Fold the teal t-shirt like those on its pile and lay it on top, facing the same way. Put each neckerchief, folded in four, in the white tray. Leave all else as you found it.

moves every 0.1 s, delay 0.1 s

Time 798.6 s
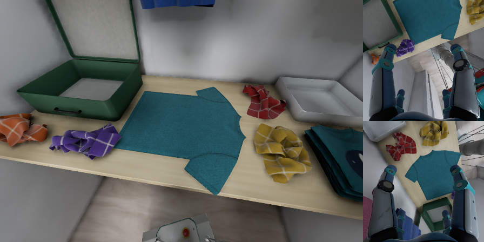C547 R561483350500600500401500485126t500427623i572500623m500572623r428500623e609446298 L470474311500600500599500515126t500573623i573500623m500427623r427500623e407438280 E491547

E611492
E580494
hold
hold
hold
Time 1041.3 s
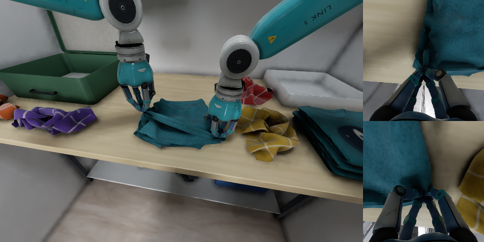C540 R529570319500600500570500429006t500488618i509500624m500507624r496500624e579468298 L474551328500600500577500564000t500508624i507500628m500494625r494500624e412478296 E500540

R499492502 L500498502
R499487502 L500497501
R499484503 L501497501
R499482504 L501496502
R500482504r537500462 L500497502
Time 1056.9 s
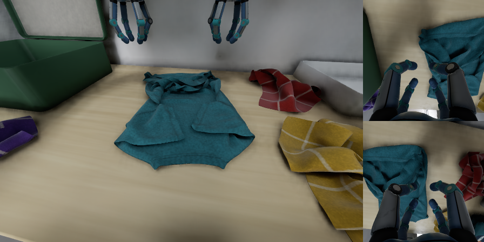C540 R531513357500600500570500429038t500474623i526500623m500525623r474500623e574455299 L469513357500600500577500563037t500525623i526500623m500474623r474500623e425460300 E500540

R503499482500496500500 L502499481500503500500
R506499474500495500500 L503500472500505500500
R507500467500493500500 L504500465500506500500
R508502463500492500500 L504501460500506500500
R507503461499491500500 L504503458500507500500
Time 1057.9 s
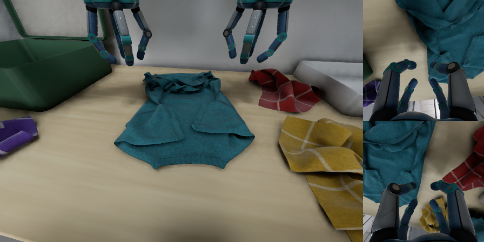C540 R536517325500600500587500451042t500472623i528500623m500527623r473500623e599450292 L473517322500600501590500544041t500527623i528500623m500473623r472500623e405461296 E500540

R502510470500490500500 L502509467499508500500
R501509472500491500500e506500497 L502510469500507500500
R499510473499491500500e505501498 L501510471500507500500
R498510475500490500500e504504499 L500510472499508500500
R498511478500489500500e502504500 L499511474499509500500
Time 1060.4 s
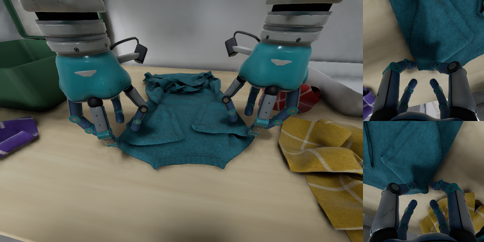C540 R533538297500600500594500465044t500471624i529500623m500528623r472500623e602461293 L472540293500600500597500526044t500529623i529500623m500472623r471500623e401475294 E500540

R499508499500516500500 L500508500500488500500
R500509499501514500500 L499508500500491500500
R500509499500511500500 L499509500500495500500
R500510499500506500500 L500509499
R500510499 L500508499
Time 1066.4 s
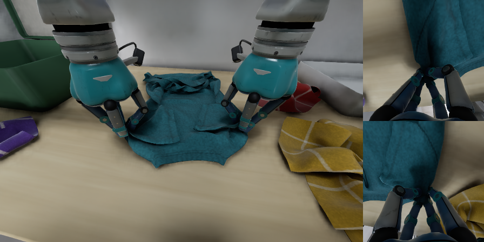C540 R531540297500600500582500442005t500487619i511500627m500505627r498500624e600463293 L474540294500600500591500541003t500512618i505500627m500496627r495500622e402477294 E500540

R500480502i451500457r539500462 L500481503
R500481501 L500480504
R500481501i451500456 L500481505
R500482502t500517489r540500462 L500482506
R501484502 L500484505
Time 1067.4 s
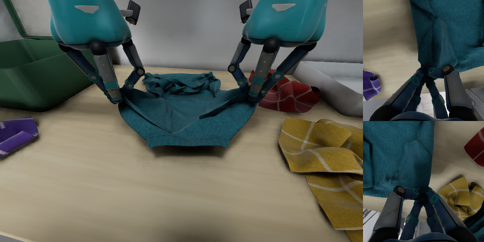C540 R532526300500600500582500442005t500487619i510500629m500506628r498500625e602454292 L474526299500600500591500541003t500512618i505500627m500496627r495500622e402468295 E500540

Rt500517488
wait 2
L500498499
R500496499e500499500 L500495499e500497500
R500489499e501498500 L500489499e500493499
R500482499e502494499 L500483499e500488498
R500477499e502489499 L500478499e500483498
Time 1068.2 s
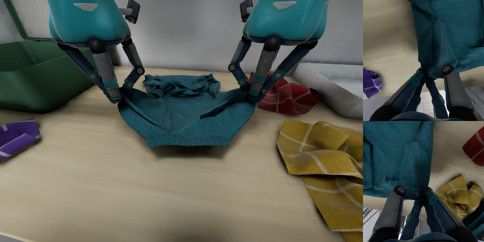C540 R532526300500600500582500442005t500487619i510500629m500506628r498500626e602457292 L474526299500600500591500541003t500512618i505500627m500496627r495500622e402469294 E500540

R500474499e502487498 L500474499e500481498
R500471499e501484498 L500470499e500479498
R500473499e501483499 L500473499e500479499
R500480499r543500459e500487499 L500480499e500484499
R500484499e500489499 L500483499e500486499
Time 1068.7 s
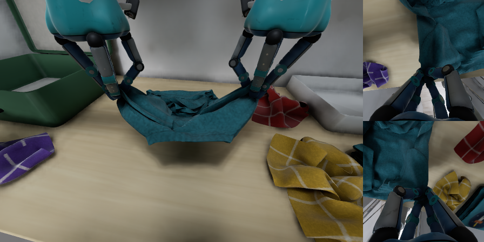C540 R532523300500600500582500442005t500487619i510500629m500506628r498500626e603460291 L474524299500600500591500541003t500512618i505500627m500496627r495500622e402470294 E500540

R500483500e500488499 L500483499e500486499
R500482499e500488499 L500483499e500486499
R500482499e500488499 L500482499e500485499
R500482499e500487499 L500481499e500484499
R500480499e500486499 L500480499e500483499
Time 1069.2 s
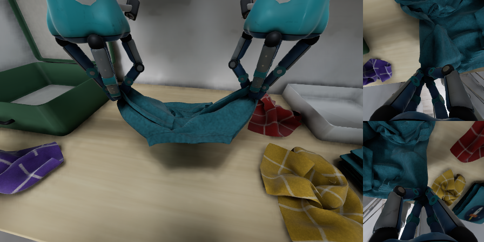C540 R532524300500600500582500442005t500488619i510500629m500506628r498500626e603463291 L474524299500600500591500541003t500512618i505500627m500496627r495500622e402472293 E500540

R500478499e500486499 L500478499e500482499
R500480499e500487499 L500480499e500483499
R500485499e500491500 L500486499e500487499
R500492499e500498500 L500493499e499495499
Re499502500 L500497499
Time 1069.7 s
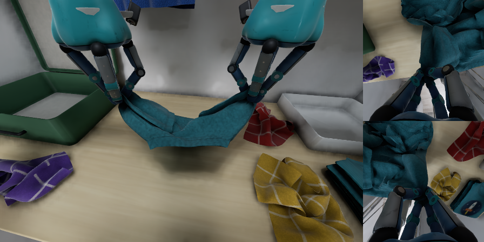C540 R532526300500600500582500442005t500488619i510500629m500506628r498500626e603467290 L474526299500600500591500541003t500512618i505500627m500496627r495500622e402473293 E500540

hold
hold
hold
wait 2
R501495500502501500500 L501494503502501500500
R501491501504502500500 L501490507504501500500
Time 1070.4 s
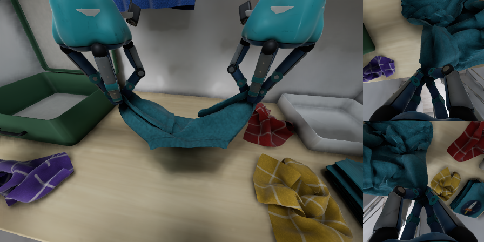C540 R532526300500600500582500442005t500488619i510500629m500506628r498500626e603468290 L474526299500600500591500541003t500512618i505500627m500496627r495500622e402474293 E500540

R502486503507503499500 L502486511507502499500
R502482504509503499500 L503482515509503499500
R502479505510504499500 L503479517510504499500
R503477507511504499500 L504477519511504499500
R504476508511504499500 L504476519511504499500
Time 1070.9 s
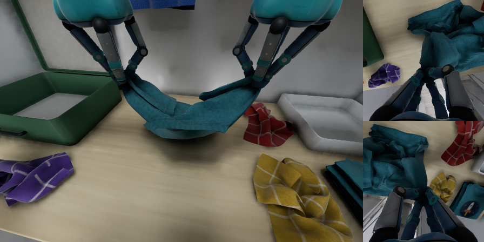C540 R533519303502599513578507438005t500488619i511500629m500506628r498500626e604462290 L475519307501599513593494536003t500512618i505500627m500496627r495500622e402468293 E500540

R504476509511505499500i447500453 L504476519511504499500
R503476510511505499500 L503476518512505499500
R503476510512504499500 L503475518512505499500
R503475510512504499500 L504475517511504499500
R503475511511504498500 L504474517511503499500
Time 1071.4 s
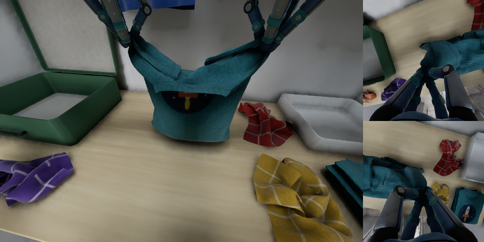C540 R535506309505594534573519435005t500487619i511500629m500506628r498500626e605454289 L477506318506594534595485526003t500512618i505500627m500496627r495500622e402461293 E500540

R503475512512503498500 L503474517512502498500
R503475512513501498500 L503474517513501498500
R504474513513500498500 L503474515513500498500
R504473515513500497500 L503473515513500498500i452500456
R504473516513500497500 L503474515513500498500
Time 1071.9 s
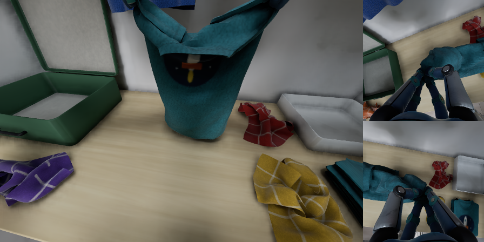C540 R537493317510584554572532438005t500487619i511500629m500506628r499500626e604447287 L480493328510584554595477519003t500512618i505500627m500496627r495500622e403455293 E500540

R504474517513500498500 L503474515513500498500
R504474517513500498500 L503473515513500498500
R504474516513500498500 L503473515513500497500
R504474516513499499500 L503474516512501496500
R504474517512498501500 L502475517512502495500
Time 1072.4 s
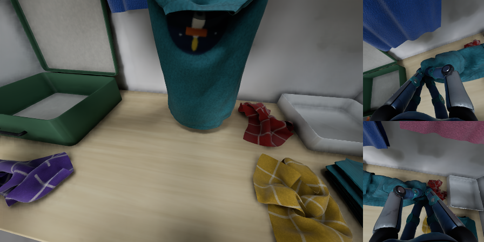C540 R539479327513568572573543447005t500487619i511500629m500506628r499500626e604441285 L481478338513568572594469512003t500513618i505500627m500496627r495500622e403451292 E500540

R504475517512498503500e509494493 L502475517511502493500
R505476517513497504500e510496492 L502476517510503492500
R504477516512497503500 L502478516510503493500
R504480514511498503500 L502480515509502493500t500484489
R502484511508498503500 L502484511507502495500
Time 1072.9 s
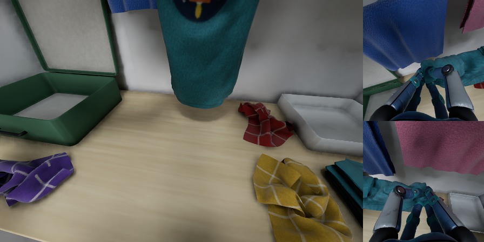C540 R541466337508550586573556461005t500487619i511500629m500506628r499500626e609439282 L483466348524550583590456501003t500513618i505500627m500496627r495500622e400451291 E500540

R502489507506498502500 L501489507505501497500
R501493503 L500494503503501498500
hold
hold
R500499498
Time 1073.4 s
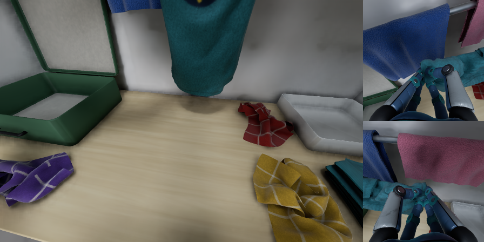C540 R542461341504542591572562468005t500487619i511500629m500506628r499500625e612439280 L484461352529542586587451495003t500513618i505500627m500496627r495500622e399452291 E500540

hold
E498493
E493472
L500498499 E486445
E482427
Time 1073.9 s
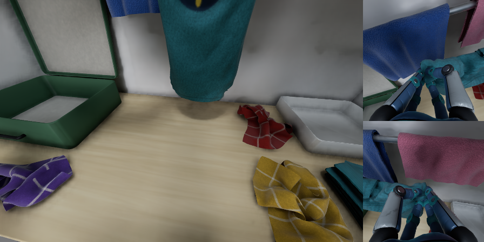C538 R541462341503542591572562469005t500487619i511500629m500506628r499500625e611440281 L483462351528542586587451496003t500513618i505500627m500496627r495500622e398453289 E499538

E483430
E489454
hold
hold
hold
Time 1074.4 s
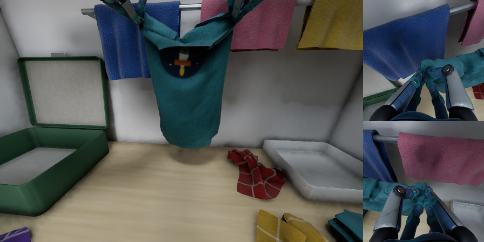C520 R532468342496542591574562474005t500487619i511500629m500506628r499500625e607447287 L473468348521542588587451503003t500513618i505500627m500496627r495500622e394460279 E495521

hold
hold
hold
hold
hold
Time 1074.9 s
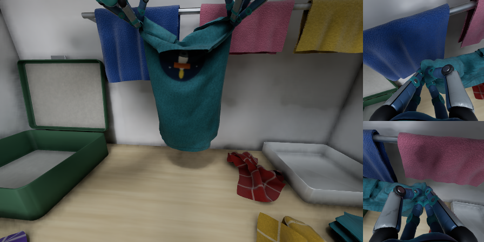C520 R532469342496542591574562475005t500487619i511500629m500506628r499500625e607447288 L473468348521542588587451503003t500513618i505500627m500496627r495500622e394460279 E495520

hold
hold
hold
hold
hold
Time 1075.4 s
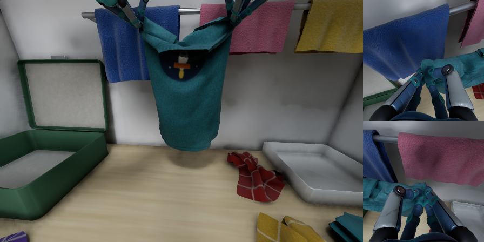C520 R532469342496542591574562475005t500487619i511500629m500506628r499500625e607447288 L473469348521542588587451503003t500513618i505500627m500496627r495500622e394460279 E495520

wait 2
R499498500
R499498501 L499499501 B499500500
R499499503 L498499503 B497500499
R499499504 L498498503500499500500 B495500497
R499498504 L499497504 B494500495
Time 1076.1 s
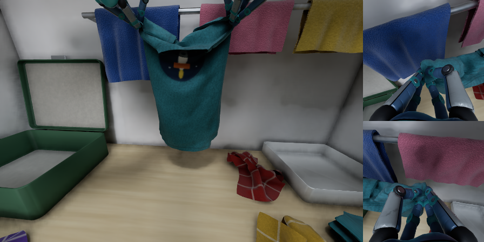C520 R532469343496542591575562475005t500487619i511500629m500506628r499500625e606447288 L473469349521542588587451503003t500513618i505500627m500496627r495500622e394460279 E495520

R499498506 L499498506 B492500494
R498498508 L498499507 B491500493
R497498509500499500500 L497498507 B490500492
R496498510 L496498509 B488499491
R495498512500499500500 L495498510500499500500 B487499491
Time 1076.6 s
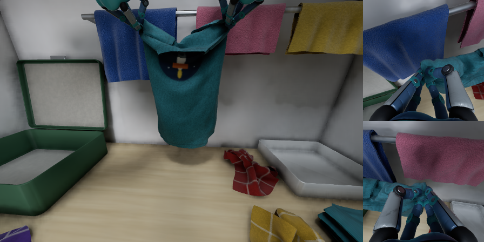C520 R531469348496542591575562475005t500487619i511500629m500506628r499500625e605448289 L472469353520542588587451504003t500513618i505500627m500496627r495500622e395460279 E495520

R494498513501499500500 L493498510 B487499490
R494498514501499500500 L493498512501498500500 B486499489
R494498515500498500500 L493499513 B485499488
R494498515 L494498512500499500500 B484498486
R494498515501499500500 L494498513500499500500 B484498485
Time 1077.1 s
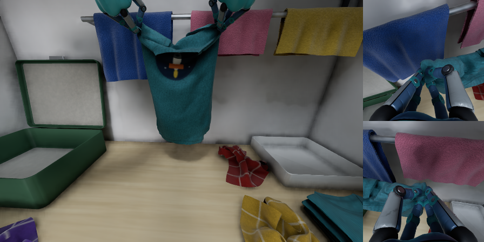C520 R527469356494542590575562476005t500487619i511500629m500506628r499500625e602450291 L468469360518542589587451506003t500513618i505500627m500496627r495500622e395461280 E495520

R493499516501499500500e491500504 L493498513 B484498483
R494499517500499500500 L494498514500499500500 B483498483
R494498516 L493498514 B483498481
R493498514500498501500 L493498513501499500500 B484498480
R493498515 L493499513501498500500 B484497480
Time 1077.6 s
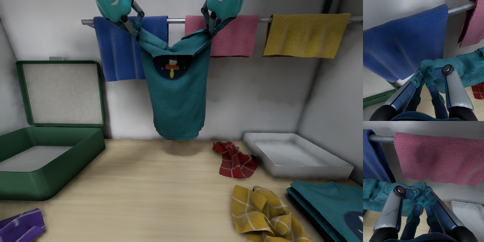C520 R524469366492542590576561478005t500487619i511500629m500506628r499500625e597451293 L465469368517543589587451507003t500513618i505500627m500496627r495500622e397462281 E495520

R492498516501499500500 L492499513 B484497480
R492498514501499500500 L492497511500499500500 B485497479
R493498513500498500500 L492497510500499500500 B486497480
R492499513500498500500 L492498509500498500500 B486496481
R491498512 L491499508 B487496482
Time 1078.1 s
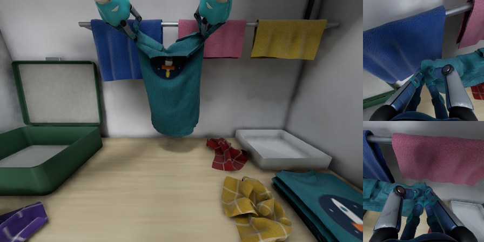C520 R520469375489542590576562480005t500487619i511500629m500506628r499500625e591452296 L460469376514542590587451509003t500513618i505500627m500496627r495500622e399462282 E495520

R491498510501499500500 L490498507501498500500 B489496482
R492498509501498500500 L492498507 B490496484
R493499509 L492499506500499500500 B491495487
R492498506500499500500 L492498503500499500500 B492495488
R492497504500498500500 L492498502 B493495489
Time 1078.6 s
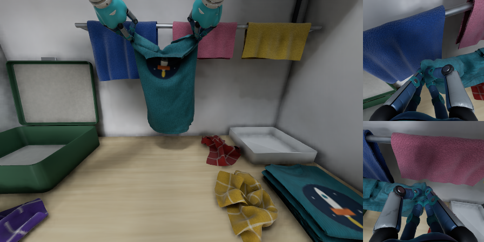C520 R515469381487542590576562482005t500487619i511500629m500506628r499500625e585453297 L456469380512542590586451512003t500513618i505500627m500496627r495500622e399462282 E495520

R493498503 L494498501500499500500 B495494490
R496498502 L495498500500498500500
R495499501500499500500 L495498499
R494499500 L494499497
R494498498501499500500 L493498496500499500500
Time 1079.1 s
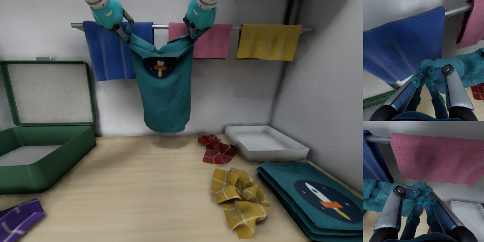C520 R511469383485542589577562484005t500487619i511500629m500506628r499500626e581454298 L452469381509542590586451514003t500513618i505500627m500496627r495500622e398462282 E495520

R495497498501499500500 L495498496
R497498499 L498499498
L499499499
R499499499
hold
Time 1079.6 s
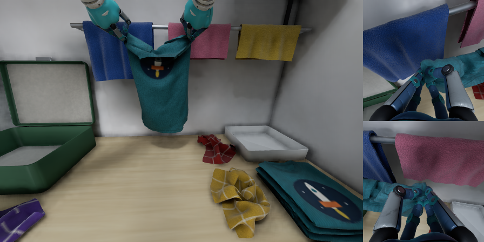C520 R509469383484542589577562485005t500487619i511500629m500506628r499500626e580454299 L450469381509542590586451515003t500513618i505500627m500496627r495500622e397462281 E495520

L500498498
hold
B500500500
E501503
E509520
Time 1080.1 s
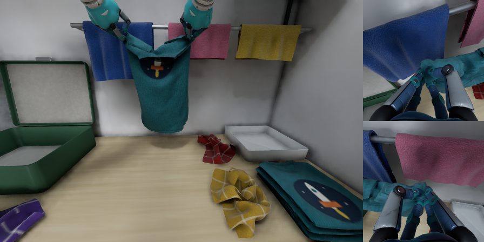C520 R509469383484542589577562485005t500487619i511500629m500506628r499500626e580454299 L450469381509542590586451515003t500513618i505500627m500496627r495500622e397462281 E495520

E522548
E533572
E536579
E529563
hold
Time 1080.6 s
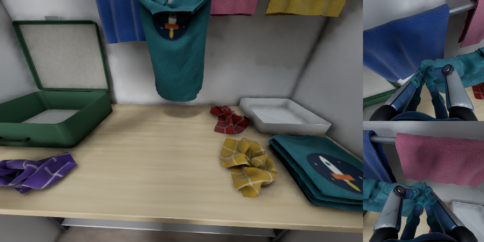C534 R527463383494542591575562476005t500487619i511500629m500506628r499500626e588448290 L468463387519542589587451505003t500513618i505500627m500496627r495500622e404457294 E502535

hold
hold
hold
hold
hold
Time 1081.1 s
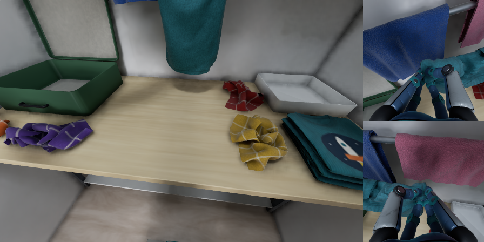C542 R536460382500542591573562472005t500487619i511500629m500506628r499500626e591445286 L478460390524542587587451499003t500513618i505500627m500496627r495500622e408454301 E505542

hold
hold
R501502504 L500502504
R502507510 L500508510
R502514515501499501500 L500514515501500499500
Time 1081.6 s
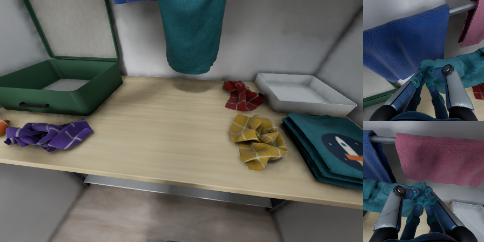C542 R537461383500542591573562472005t500487619i511500629m500506628r499500626e591446287 L478461391524542587587451499003t500513618i505500627m500496627r495500622e408454301 E505542

R503518518502499501500 L500518517
R503521517502499501500 L499520516502501499500
R503522514502499501500 L499522514502501498500
R502523510502499501500 L498524511502500498500
R502523508502499501500 L499524507
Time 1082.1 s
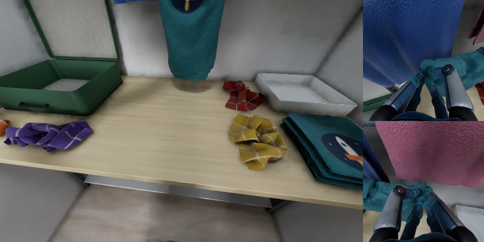C542 R538472392498540592573564474005t500487619i511500629m500506628r499500625e588454289 L478471400526540588586449498003t500513618i505500627m500496627r495500622e412461303 E505542

R502523505 L499523504501501499500
R501523501501499501500 L499523501501501498500
R499522496500499501500 L499523497500500499500
R499523491497500500500 L500523491498500500500
R499522486496500500500 L499522485496500501500
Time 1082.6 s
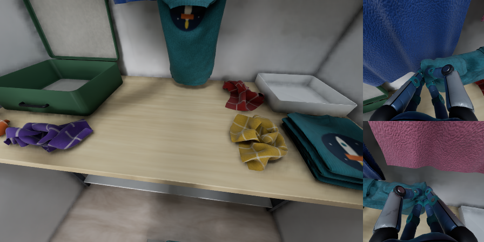C542 R538485394495538592572565476005t500487619i511500629m500506628r499500625e588462289 L477486402527539588585447497003t500513618i505500627m500496627r495500622e412470303 E505542

R498521482495500500500 L497521482495500502500
R498520480494500499500 L497520480495500502500
R497519480494500499500 L497519481494500502500
R498519480494500499500 L498519481494500502500
R498519480494500499500e506503498 L498518480494500502500
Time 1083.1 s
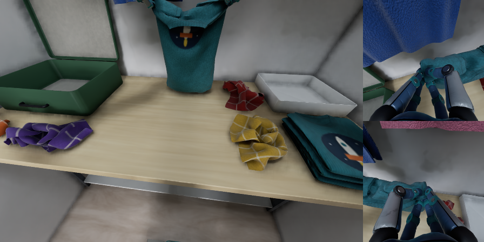C542 R537498385496547588572562470005t500487619i511500629m500506628r499500626e592466288 L476498393526547584586450502003t500513618i505500627m500496627r495500622e407474301 E505542

R497518479494501499500e505501498 L498518479494499502500
R497517478494501500500 L498517478494499502500
R497517478494500500500 L497518477494500502500
R498516479494500499500 L497516478494500502500e491501496
R497517478494500499500 L498517478494500503500e492501496
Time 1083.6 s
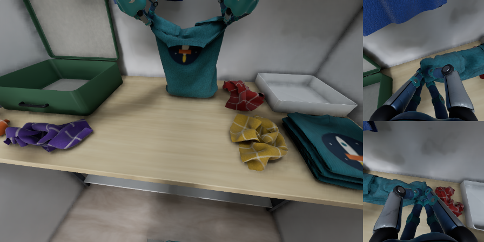C542 R536509374497557582573558463005t500487619i511500629m500506628r499500626e595468287 L475509382523557578588454508003t500513618i505500627m500496627r495500622e402477299 E505542

R496517477494500499500 L498517477494500503500e494503497
R497517477493501499500 L498517477494500502500
R498516477493501499500 L497516478494500502500
R497517477494500499500 L497516477494500502500
R497517478494500499500 L498517477494499502500
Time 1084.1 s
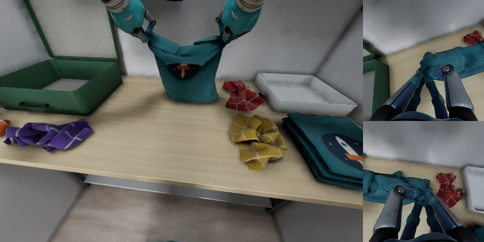C542 R534519362499567574573551455005t500487619i511500629m500506628r499500626e597471286 L473519370520567571590459513003t500513618i505500627m500496627r495500622e398479297 E505542

R497517478493500500500 L498517478494499502500
R497517478493500500500 L498517479494500502500
R498517479493500499500 L497517478493500503500
R497517479493500499500 L497517478493500503500
R497517478492501499500 L498517479493500502500
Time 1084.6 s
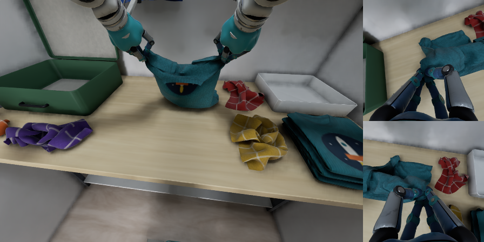C542 R533530350499576566574544450005t500487619i511500629m500506628r499500626e598475286 L472530358517576563592465518003t500512618i505500627m500496627r495500622e396482296 E505542

R497517478492501499500 L498517478493500502500
R497517478493500500500 L498517478493500502500
R497517478493500500500 L498517478493500502500
R498517478493500499500e498504500 L498517478493500502500
R497517478493500499500 L497517478493500503500
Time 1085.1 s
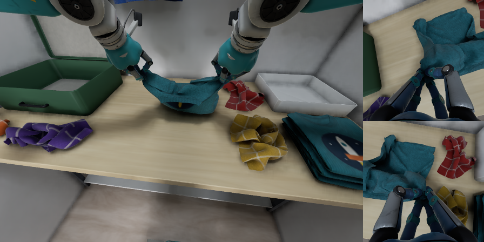C542 R531540338501584554574536443005t500488619i511500629m500506628r499500626e598479285 L470540346513584552593471522003t500512618i505500627m500496627r495500622e395486294 E505542

R497516478493500500500 L497516478493500503500
R498517478492500500500 L498517477493499502500
R497517478492500499500 L498517477493499502500
R496517477493500499500 L498516478493500502500
R497516478493500500500 L497516478494500502500e500505498
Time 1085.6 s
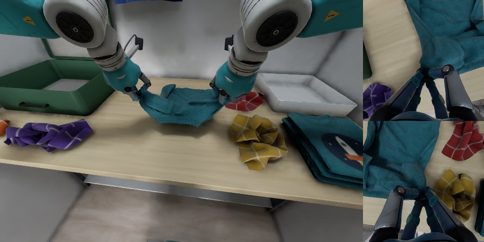C542 R530551326502591542574527439005t500488619i511500629m500506628r499500626e597483285 L468551334509591541594479526003t500512618i505500627m500496627r495500622e395490293 E505542

R498517478493501500500 L498517477494500502500
R498517478494500500500 L498516478494500502500
R497517477494500500500 L497517478493500501500
R497516478494500500500 L497517478494500501500
R497517478493500500500 L498517478494500502500
